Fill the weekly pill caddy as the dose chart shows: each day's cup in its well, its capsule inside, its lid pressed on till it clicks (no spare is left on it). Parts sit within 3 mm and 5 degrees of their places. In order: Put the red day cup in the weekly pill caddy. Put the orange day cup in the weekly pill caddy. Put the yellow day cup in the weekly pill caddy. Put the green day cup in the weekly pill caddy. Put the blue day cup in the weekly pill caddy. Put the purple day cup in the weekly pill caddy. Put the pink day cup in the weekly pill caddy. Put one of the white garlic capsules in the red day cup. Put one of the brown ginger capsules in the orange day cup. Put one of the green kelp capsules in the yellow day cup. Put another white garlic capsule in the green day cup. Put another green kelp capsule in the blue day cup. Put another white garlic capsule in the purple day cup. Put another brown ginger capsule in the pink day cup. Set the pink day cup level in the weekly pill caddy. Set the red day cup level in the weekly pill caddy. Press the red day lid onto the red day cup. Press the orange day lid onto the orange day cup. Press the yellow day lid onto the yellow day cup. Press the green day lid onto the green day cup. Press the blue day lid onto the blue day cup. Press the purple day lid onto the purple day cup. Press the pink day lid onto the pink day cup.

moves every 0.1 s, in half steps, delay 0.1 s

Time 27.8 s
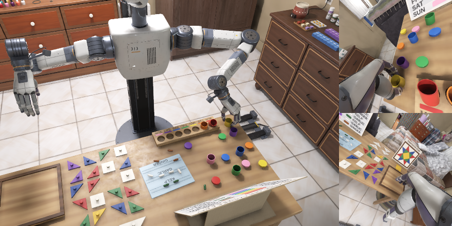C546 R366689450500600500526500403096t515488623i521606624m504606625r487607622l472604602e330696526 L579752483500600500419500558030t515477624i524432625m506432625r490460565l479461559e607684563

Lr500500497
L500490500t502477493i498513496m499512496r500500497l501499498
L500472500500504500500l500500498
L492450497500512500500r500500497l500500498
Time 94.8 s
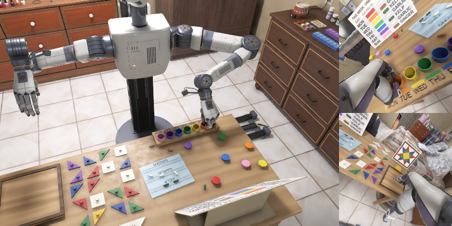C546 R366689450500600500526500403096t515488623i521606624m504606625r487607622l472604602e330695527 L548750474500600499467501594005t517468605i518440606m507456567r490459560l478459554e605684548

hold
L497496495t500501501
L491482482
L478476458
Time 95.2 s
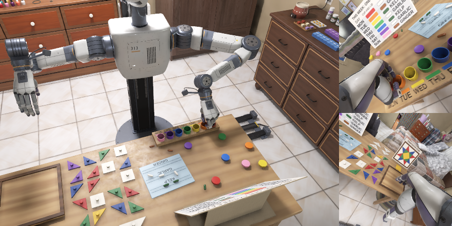C546 R366689450500600500526500403096t515488623i521606624m504606625r487607622l472604602e330695527 L547749474500600500466500594006t517468606i518438608m507456567r490459560l478459554e604684546

L465480428500498500500t500499500m500500503r500500502l500500502
L453492407t500499500m500500505r500501503l500502503
L447496395m499500505r500502503l500501504
L445498391500498500500t500501500m499500504r500501503l501501503
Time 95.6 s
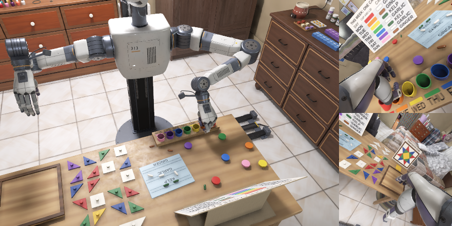C546 R366689450500600500526500403096t515488623i521606624m504606625r487607622l472604602e330695527 L541746460500600500466500594006t517468606i518437608m507457571r490460562l478461557e598684529

L445498391
L443500392500496500500
L442500390m500500501r500499501l500500501
L444500389r500499501e421500415
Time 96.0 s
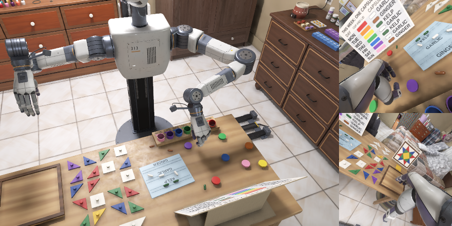C546 R366689450500600500526500403096t515488623i521606624m504606625r487607622l472604602e330695527 L531746439500600501464499593007t517469606i518437608m506457573r490460565l479461559e586685510

L445500391497498499500e418496421
L446500393r500500501e414498427
L449500398497498499500e415504436
L454502409498498501500e421508449
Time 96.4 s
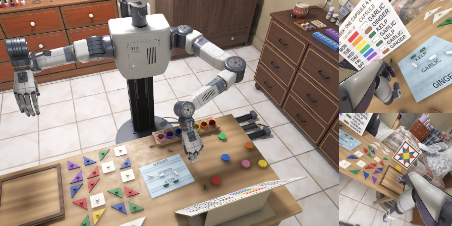C546 R366689450500600500526500403096t515488623i521606624m504606625r487607622l472604602e330695527 L520746418500600500463500593007t517469606i518437608m506457574r490460566l479461560e570684495

L461510421e426514458
L470520439
L480530458
L491536478499498498500
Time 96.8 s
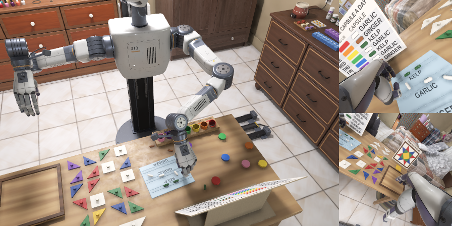C546 R366689450500600500526500403096t515488623i521606624m504606625r487607622l472604602e330695527 L513748404500600500462500593007t517469606i518437608m506457574r490460566l479461560e558687489

L497532490
L501520497
L500510500498500501500
hold
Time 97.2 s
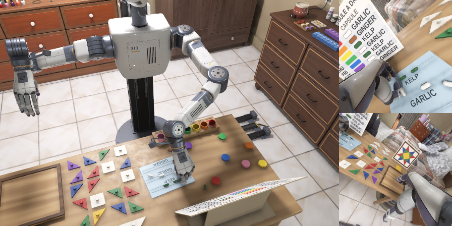C546 R366689450500600500526500403096t515488623i521606624m504606625r487607622l472604602e330695527 L513753402500600500461500592007t517469606i518437608m506457574r490460566l479461560e556689488

hold
hold
L493512490500498500500t501498500i501503499
L486522482500496500500t501492497i502509496m500500498r500500498l500500498
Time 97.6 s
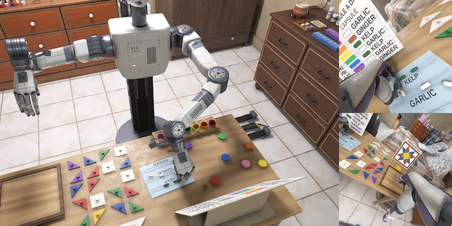C546 R366689450500600500526500403096t515488623i521606624m504606625r487607622l472604602e330695527 L513754401500600500461500592007t517469606i518437608m506457574r490460566l479461560e556690488

L484532483500494500500t501497499i501504498m500499500r500500499l500500499
L490528489t501491496i501508496m500500498r500500498l500500498
L496520497t500502501i500500501m500500501r500500501l500500501
Lt500496499i500505499m500500498r500499498l501500499
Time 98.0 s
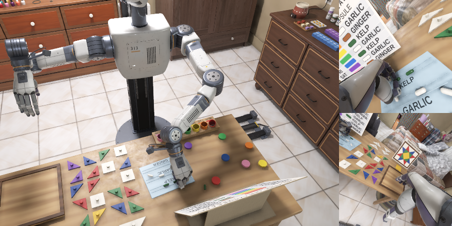C546 R366689450500600500526500403096t515488623i521606624m504606625r487607622l472604602e330695527 L510759399500600500459500591000t518464604i519443606m506457572r490460565l478461558e551693486

Lm500500497r500500497l501499497
L500506500t500499500i500502500l501499497
Lt500501501i500500501m500500497r500500497l500500498
Lt500502501i500499501l500500498
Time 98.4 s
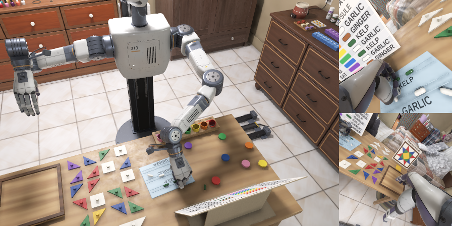C546 R366689450500600500526500403096t515488623i521606624m504606625r487607622l472604602e330695527 L510759399500600499459501591000t518465605i519444606m506457569r490460561l479460556e551693486

L500504500m500500499r500499500l500500499
Lm500500502r500500502l500500501
Ll500500502
Lm500500503r500500502l500500502
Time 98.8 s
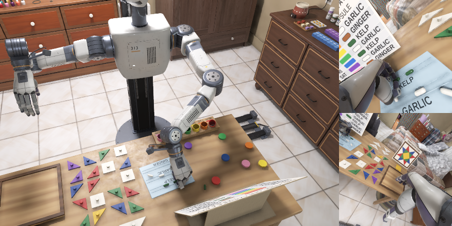C546 R366689450500600500526500403096t515488623i521606624m504606625r487607622l472604602e330695527 L510759399500600499459501591000t518466605i519444606m506457570r491460562l479460556e551693486

Ll500500502
Lr500500501
Lt500500501i500500501m500500501
Lt500499501i500501501m500500499r499500499l501500499
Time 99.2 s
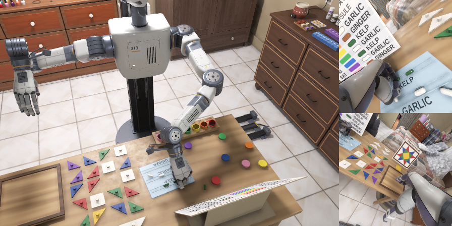C546 R366689450500600500526500403096t515488623i521606624m504606625r487607622l472604602e330695527 L510759399500600499459501591000t518466605i519444606m506457572r491459563l478460558e551693486

L500500500t500499500m500500498r499500498l501500498
L500488500t500498500i500502500m500500497
L501470502r500499498l500500498
L505446513i500502499m500499498r500499498
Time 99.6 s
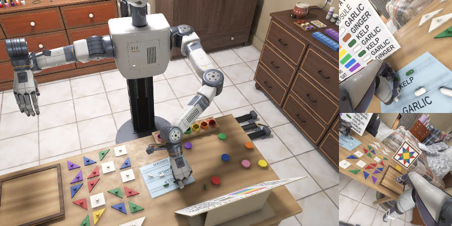C546 R366689450500600500526500403096t515488623i521606624m504606625r487607622l472604602e330695527 L510756399500600500459500591000t518465606i519444607m506457569r490459561l479460556e551691486

L512434527500502500500t500498499
L522442550
L528464567
L531484581502502499500i500503499
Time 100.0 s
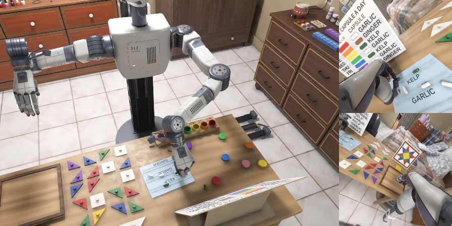C546 R366689450500600500526500403096t515488623i521606624m504606625r487607622l472604602e330695527 L513746407500600499459501591000t518465605i519444607m506456568r490459560l478460555e561685490

L534494586502504499500t500498500
L535500588
L537502587501504502500
L534502586
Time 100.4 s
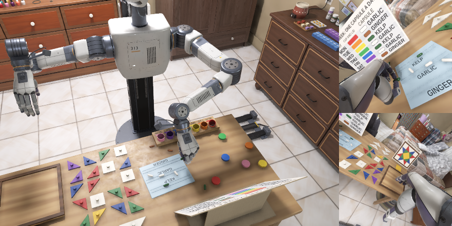C546 R366689450500600500526500403096t515488623i521606624m504606625r487607622l472604602e330695527 L519745423500600499461501592000t518465606i519444608m506456568r490459560l478460555e575684499

L534502586503504501500
L534502586
L534502586502502499500
L536500585500502500500
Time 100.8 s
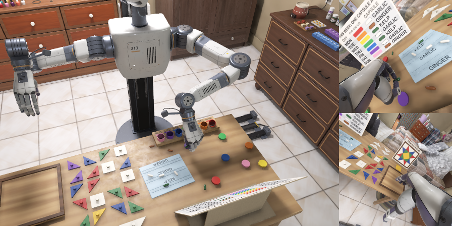C546 R366689450500600500526500403096t515488623i521606624m504606625r487607622l472604602e330695527 L526745440500600500463500593000t518465606i519444608m506456568r490459560l478460555e586683509

L534500586500504500500
L534502586
L533502584502504499500
L533502580
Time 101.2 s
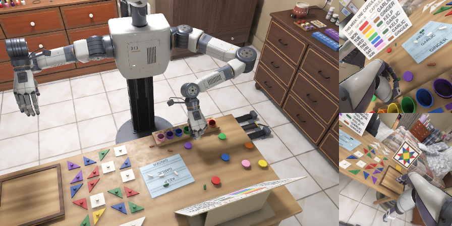C546 R366689450500600500526500403096t515488623i521606624m504606625r487607622l472604602e330695527 L532745456500600499465501594000t518465606i519444608m506456568r490459560l478460555e595683522

L529506573
L524512559503502501500
L519518544
L511522526
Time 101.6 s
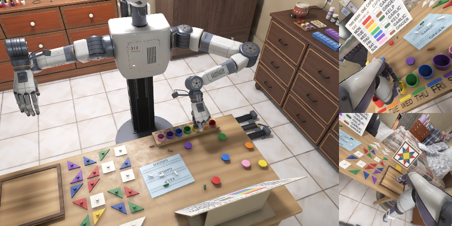C546 R366689450500600500526500403096t515488623i521606624m504606625r487607622l472604602e330695527 L537747468500600500466500594000t518465606i519444608m506456568r490459560l478460555e600684533

L504522512
L501514502
L500506500
hold
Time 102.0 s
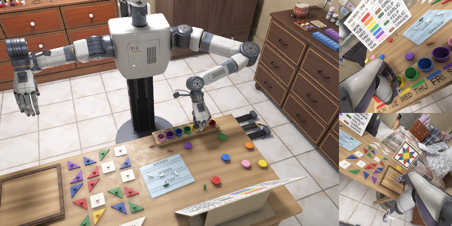C546 R366689450500600500526500403096t515488623i521606624m504606625r487607622l472604602e330695527 L537750470500600500467500594000t518465606i519445607m506456568r490459560l478460555e601685534

hold
hold
L500500500
hold
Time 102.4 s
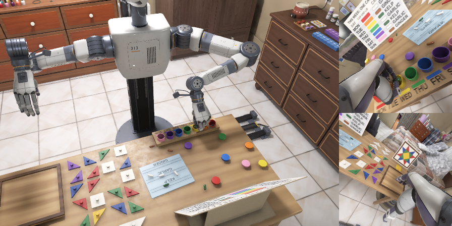C546 R366689450500600500526500403096t515488623i521606624m504606625r487607622l472604602e330695527 L537750470500600500467500594000t518465606i519445607m506456568r490459560l478460555e601685534

hold
hold
Lt500498499i501502499
L502504499t500499500i500501500
